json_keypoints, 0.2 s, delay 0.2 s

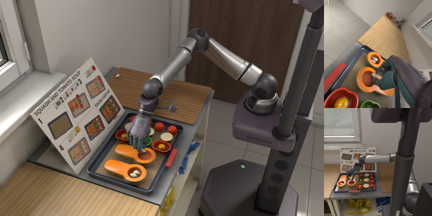R 447 436 78, 1 5 -100, 6 100 5, 3, tips 15 34 124, 16 60 125, 6 44 70, -10 41 62, -21 40 57. Base. Camera 33 1331 1080, 27 -73 -63, -93 -36 1
{"arm": {"points": [446.2, 429.6, 197.8, 446.6, 424.4, 77.4, 448.0, 447.2, 78.6], "thumb": [15.2, 34.3, 124.4], "index": [15.5, 60.3, 125.2], "middle": [6.3, 43.9, 70.4], "ring": [-9.8, 40.9, 62.2], "little": [-21.1, 39.5, 56.6]}, "base": [0.0, 0.0, 0.000]}

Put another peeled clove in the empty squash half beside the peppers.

{"arm": {"points": [440.2, 435.4, 193.2, 440.7, 431.3, 72.8, 440.8, 451.3, 73.8], "thumb": [15.0, 37.8, 123.4], "index": [16.3, 56.9, 124.2], "middle": [6.2, 43.7, 70.7], "ring": [-9.9, 41.1, 62.8], "little": [-20.7, 39.5, 56.5]}, "base": [0.0, -0.2, 0.000]}
